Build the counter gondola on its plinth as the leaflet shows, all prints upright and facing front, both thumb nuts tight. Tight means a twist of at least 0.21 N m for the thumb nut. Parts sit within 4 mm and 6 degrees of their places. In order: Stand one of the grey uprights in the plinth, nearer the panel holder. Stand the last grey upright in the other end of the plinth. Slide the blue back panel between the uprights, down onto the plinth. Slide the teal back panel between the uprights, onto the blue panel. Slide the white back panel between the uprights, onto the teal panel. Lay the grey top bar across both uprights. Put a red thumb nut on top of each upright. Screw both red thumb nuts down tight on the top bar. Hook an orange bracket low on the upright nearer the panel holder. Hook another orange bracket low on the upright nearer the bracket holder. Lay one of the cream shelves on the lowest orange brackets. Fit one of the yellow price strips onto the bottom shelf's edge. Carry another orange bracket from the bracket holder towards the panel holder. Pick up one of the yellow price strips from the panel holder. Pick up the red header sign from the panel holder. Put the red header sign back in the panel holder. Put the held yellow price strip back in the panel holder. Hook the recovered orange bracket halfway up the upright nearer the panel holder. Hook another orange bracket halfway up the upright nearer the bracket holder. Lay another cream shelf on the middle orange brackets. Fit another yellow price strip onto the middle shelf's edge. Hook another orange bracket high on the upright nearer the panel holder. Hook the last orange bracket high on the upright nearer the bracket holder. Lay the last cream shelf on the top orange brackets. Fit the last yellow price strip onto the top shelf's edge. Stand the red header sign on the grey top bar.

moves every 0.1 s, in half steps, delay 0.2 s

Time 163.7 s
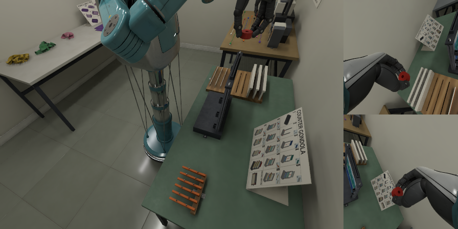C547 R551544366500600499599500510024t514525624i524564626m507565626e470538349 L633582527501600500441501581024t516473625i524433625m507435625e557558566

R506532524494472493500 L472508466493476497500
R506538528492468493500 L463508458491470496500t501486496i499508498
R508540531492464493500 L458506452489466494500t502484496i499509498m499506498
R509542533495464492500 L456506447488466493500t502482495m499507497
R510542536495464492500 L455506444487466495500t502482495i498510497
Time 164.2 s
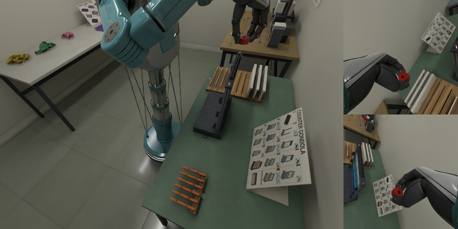C547 R552552372506600495595496532024t515525624i524564626m507565625e468543349 L627584518504600495427506568024t515473625i524433625m507435625e550564571

R510542536493462491500 L455506444488466498500
R511542534493462491500 L457504445489466496500
R509542533493464491500 L457506445489466496500
R509542533492464493500 L454506446489466496500
R509542533492464493500 L456508447489466496500
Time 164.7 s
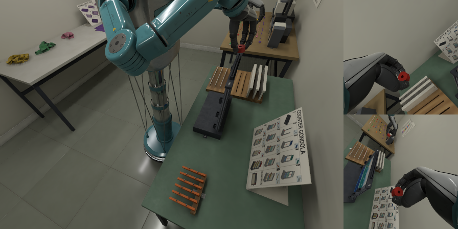C547 R555564382518598493576491565024t515525624i524564626m507565625e469550351 L615585502513598487409518537023t515473625i523433625m506435624e544573569

R509542533493462491500 L458510448487466495500
R509544531493462491500t503514496 L461512451489466496500
R508544531492464493500 L462516453489464494500
R506544530494464493500 L465520457489464494500
R506546528495464492500 L466524459489466496500
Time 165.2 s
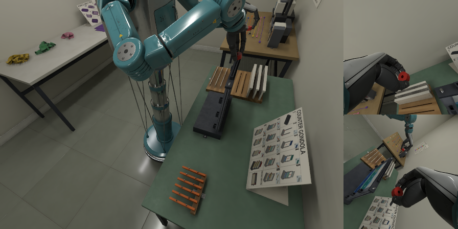C547 R558576391527596493548492587024t516525624i524564626m507565625e472556354 L604588488524596482403525504023t515473625i523433625m506435624e541585555

R507548526493462491500 L469530464489466496500
R506550524491462490500 L472536468489466494500
R505552521492464493500 L476542474490470492500
R504554519492464493500t501513497 L482546480490474492500
R502556516493466491500 L486550491491482490500
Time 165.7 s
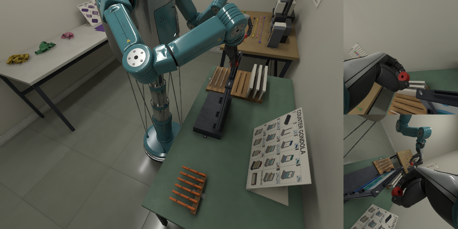C547 R559587397536593498519495598024t516526624i524564626m507565625e475562359 L597595479533592481408528474023t515473625i523433625m506435624e534595541

R500558511494470489500 L491548496492492486500
R497558507495478485500 L494538500494498487500
R496554505498488482500 L496524499497500492500
R496542500499496487500 L500510500497500497500
R498526499499500491500
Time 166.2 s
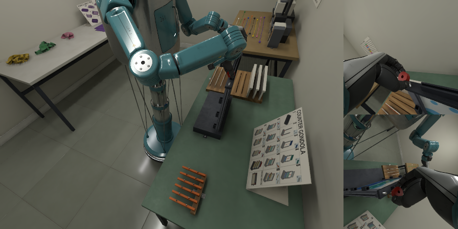C547 R560602401545589504492500600024t516525624i524564626m507564625e474569362 L595606477544587479414535462023t515473625i523433625m506435624e525599542

R500510500
R500502500501500498500 Lt501482495
hold
hold
hold
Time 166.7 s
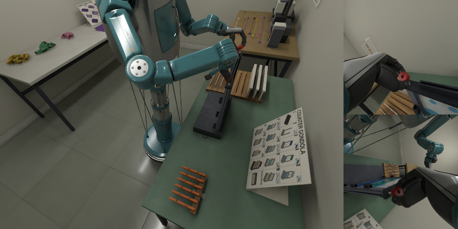C547 R560607401551586504491500600024t516525624i524564626m507564625e472571362 L595607477545587478414535462023t515473625i523433625m506435624e525599542

hold
Le473514481
Le449524466
Le441524458
Le444518457
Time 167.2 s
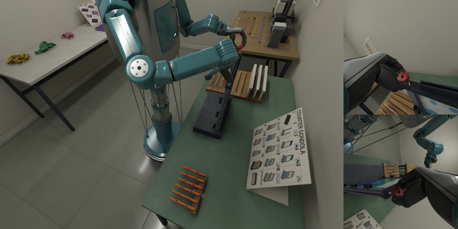C547 R560607401551586504491500600024t516525624i524564626m507564625e472571362 L595607477545587478414535462023t514473625i523433625m506435624e520601539

Le460510470
hold
hold
L500510500
L498520499498500499500e504498519
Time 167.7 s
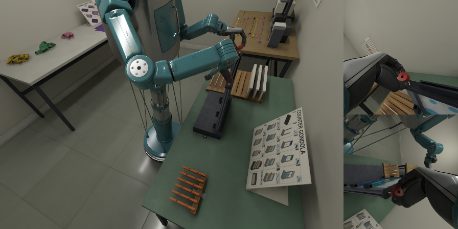C547 R560607401551586504491500600024t516525624i524564626m507564625e472571362 L595607477545587478414535462023t514472625i523433625m506435624e512604533

L501520498e510496523
Rt500513497 L505516498498502499500e515496516
L510510495e513498505
L510506495501500503500e512498496
L508502497503500508500e518496492
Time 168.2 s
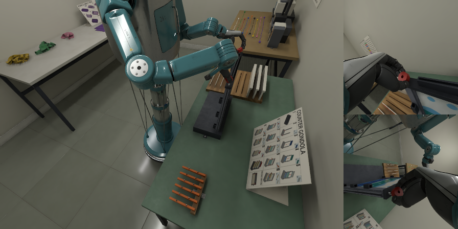C547 R560607401551586504491500600024t515525624i524564626m507565625e472571362 L596611476545586477414535462023t514473625i523433625m506435624e514603536

L505500498506500513500e527492491
L504500500507500515500e533490491
L505500498509500516500
L503500497509500516500e529492485
L503500497509500516500
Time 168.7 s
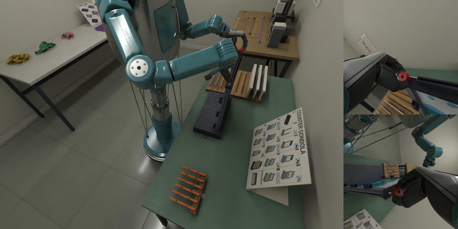C547 R560607401551586504491500600024t515525624i524564626m507565625e472571362 L597611476535592481411527463023t514473625i523433625m506435624e520601534

L504500500509500516500
L504500500506500517500
L504500500506500517500
L505500498509500516500
L503500497509500516500
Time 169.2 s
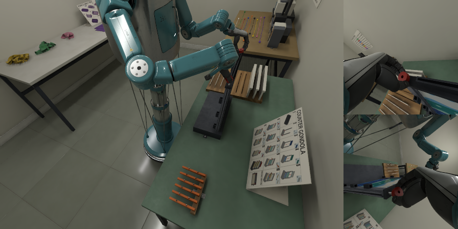C547 R559607401551586504491500600024t515525624i524564626m507565625e472571362 L597612476519597488407514465023t514473625i523433625m506435624e527599529

L503500497507500515500
L503500499507500515500
L503500499509500516500
L503500499508500514500
L501500498506500511500
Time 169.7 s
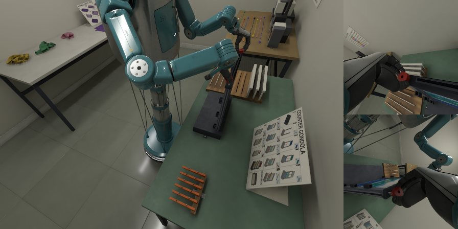C547 R560607401551586504492500600024t515525624i524564626m507565625e472571362 L598612476504600496406503466023t514473625i523433625m506435624e532596523

L497504501503500508500
L497506503
hold
hold
L500504500
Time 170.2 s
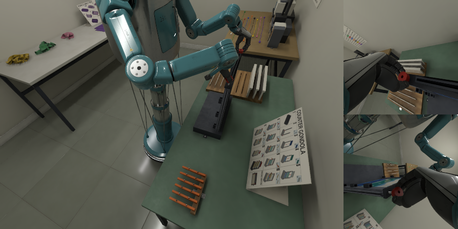C547 R559607401551586504491500600024t515525624i524564626m507565625e472571362 L597612476500600498406499466023t514472625i523433625m506435624e533595521

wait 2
Re501510509
R502500501e503526520
Re504534529
Re505536532
Re505534532
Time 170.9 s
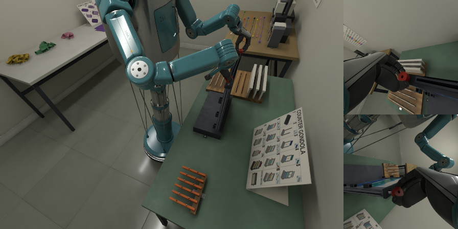C547 R560607401551586504491500600024t515525624i524564626m507565625e472576366 L597612476500600498406499466023t514472625i523433625m506435624e533595521

hold
R500500500t502513497m499494498
hold
hold
R499502502501498503500
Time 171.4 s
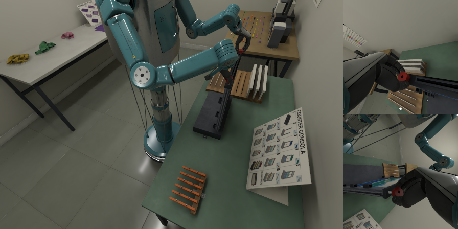C547 R560607401551586504491500600024t515525624i524564626m506564625e473580370 L597612476500600498406499466023t514472625i523433625m506435624e533596521

R499506504502498507500
R499514504
R502520501
R506516500
R510510502
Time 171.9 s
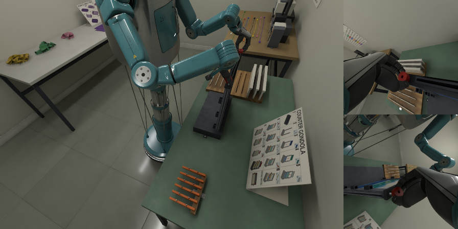C547 R559609401548588505491499600024t516525624i524564626m506564625e473580371 L597612476500600498406499466023t514472625i523433625m506435624e533596521

R510504502500500506500
R508500501499500513500
R506498500498500516500
R506500500500500517500
R506500500499500519500
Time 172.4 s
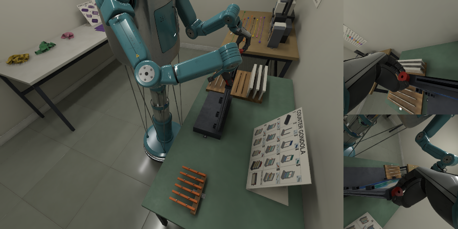C547 R561611401542590505491499600024t516525624i524564626m506564625e478578372 L597612476500600498406499466023t514472625i523433625m506435624e533596521

R504498500497500518500
R504498501497500518500
R506500502499500519500
R506500500499500519500
R504500500497500518500
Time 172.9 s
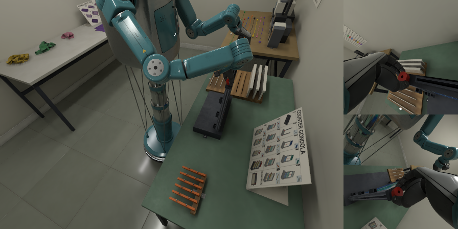C547 R562611401527596503491499600024t516525624i524564626m506564625e487574374 L597612476500600498406499466023t514472625i523433625m506435624e533596521

R504500500497500518500
R504498500500500517500
R504500501500500517500
R504502501497500518500
R504500500498500516500
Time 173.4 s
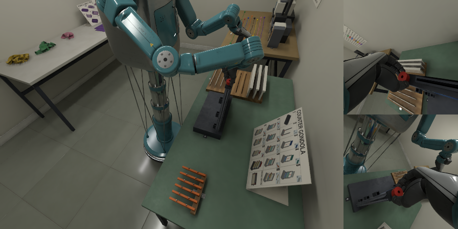C547 R562611401510599502491498600024t516525624i524564626m506564625e495569378 L597612476500600498406499466023t514472625i523433625m506435624e533596521

R504500500499500515500
R503504499498500510500t500513497m500495498
R501508498
Li499510497m500506498
hold
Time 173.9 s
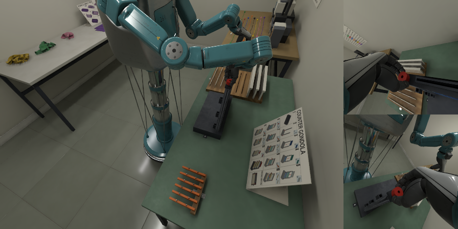C547 R562612401498600501491499600024t515525624i524564626m506564625e500565381 L597612476500600498406499466023t514472625i523433625m506435624e533596521

Rt501515497i499490497
Rt501513497i499491497
R501502498500504500500 L500504500500502500500
R500500500499520497500t501515496i498491497 L500502500503520499500
R500498500498540495500t501517496i498490497m500494498 L500500500507544498500
R500498500497564497500t502519495m500493497 L500500500504572500500e512496569
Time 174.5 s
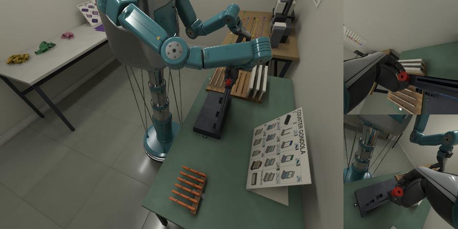C547 R562612401498600500497500600023t514525624i525563626m506564625e498567380 L597612476500600498404500471023t514472625i524433625m506435624e533596522

R502498501499584497500 L501498503502592501500
R502498501501592498500t504518495m500492497 L501498503500602500500
R502498501501594498500 L502498501498604499500
R501498498502594501500 L504498501497604501500
R501498498502594501500e455538513 L504496501499604502500
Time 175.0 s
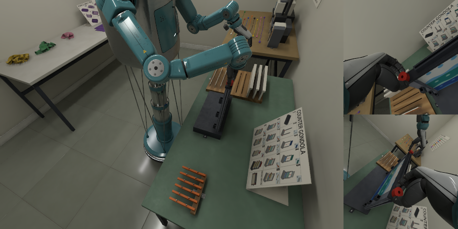C547 R563612401500600499565501576023t514525624i525563626m506564625e481578374 L597612476500600501413500549023t514472625i524433625m506435625e538592542

R501498498501596498500 L503496499500604500500
R500498500501596498500 L501498498498604499500
R498498499500594500500 L500498500497604501500e547460484
R497500501500594500500 L500498500499604502500
R499500504500596500500 L500498500499604502500
